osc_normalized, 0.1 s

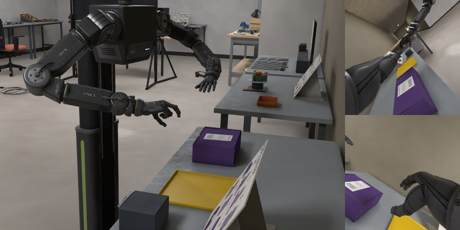R 371 -186 1022, 49 47 -73, 72 26 65, 53, tips 13 7 105, 20 72 106, 5 72 105, -8 34 56, -18 32 50. L 345 193 1022, 9 -40 -91, -21 89 -41, 25, tips 46 -87 62, 22 -121 81, 4 -129 86, -15 -122 82, -33 -103 72. Base. Camera 1059 -1518 1458, -44 86 -27, 89 46 2

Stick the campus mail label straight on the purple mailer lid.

[-0.003, 0.000, 0.004, 0.000, 0.000, 0.000, -0.32, 0.000, 0.000, 0.000, 0.000, 0.000, 0.000, 0.000, 0.000, 0.000, 0.000, 0.000, 0.000, 0.000, 0.000, 0.000, -0.004, 0.009, -0.001, 0.000, 0.000, 0.000, 0.40, 0.000, 0.000, 0.000, 0.000, 0.000, 0.000, 0.000, 0.000, 0.000, 0.000, 0.000, 0.000, 0.000, 0.000, 0.000, 0.000, 0.000, 0.000]
